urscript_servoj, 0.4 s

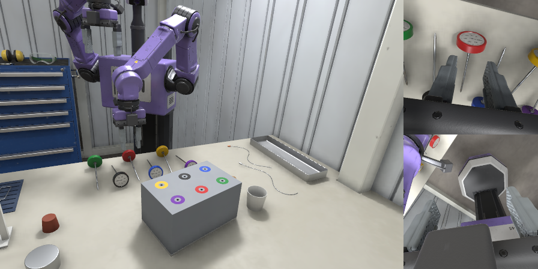R joints 145 -4 71 56 98 133 -171, 420 64 1177, 0 0 -100, 0 -100 0, 94. L joints 154 8 15 106 -7 -58 82, 496 194 894, 5 4 -100, -67 74 0, 37. Torso joints 627. Camera 1179 581 1258, -90 -20 -38, -24 97 7
servoj([2.5384, -0.0698, 1.2456, 0.9767, 1.7158, 2.3244, -2.9774]) # right
rq_move(0) # right
servoj([2.6838, 0.1441, 0.2671, 1.8508, -0.1177, -1.0140, 1.4353]) # left
rq_move(154) # left
set_torso([0.627])

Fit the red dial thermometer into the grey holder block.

servoj([2.5373, -0.0736, 1.2442, 0.9715, 1.7152, 2.3261, -2.9801]) # right
servoj([2.6354, 0.0315, 0.2269, 1.8965, -0.2321, -0.8008, 1.4544]) # left
rq_move(174) # left
